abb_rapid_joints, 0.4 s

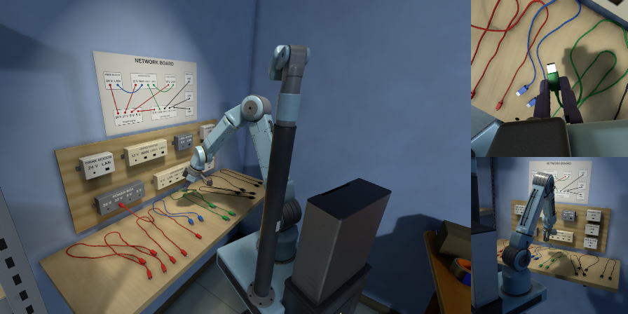R joints -1 22 25 122 16 22 -64, 475 224 975, 20 38 -90, 88 -47 -1, 15. Torso joints 505. Base. Camera -395 556 1496, 76 -54 -36, -56 -83 6
MoveAbsJ [-1.4,22.2,24.9,122.2,16.3,21.5,-63.7], vmax, fine, tool0;
g_MoveTo 14.6;
Set_torso [505.0];
Set_base [0.0,0.0,0.0];

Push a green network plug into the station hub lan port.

MoveAbsJ [-26.0,22.6,1.3,118.9,9.4,16.0,-24.1], vmax, fine, tool0;
g_MoveTo 0.0;
Set_base [0.0,0.1,0.0];
